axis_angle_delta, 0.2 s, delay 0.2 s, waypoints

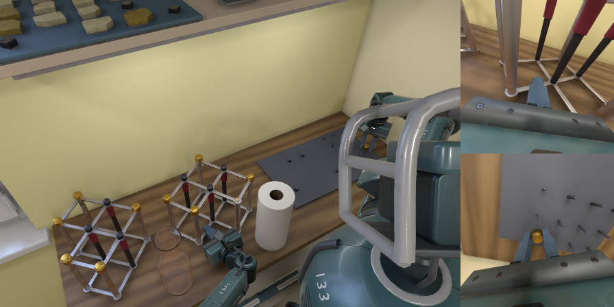R 163 -764 53, 0 0 -100, 100 -5 0, 23. L 494 -144 26, 88 -39 -29, -40 -92 0, 0. Base. Camera 123 308 906, 38 -62 -69, -85 -52 -1

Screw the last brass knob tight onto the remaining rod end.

right position: 1.7 3.6 3.3; rotation: 0.00 0.00 1.00 8.7; gripper: 1.5
left position: -0.1 0.2 -0.9; rotation: 0.45 0.89 0.08 1.5
base: 0.0 0.1 0.0
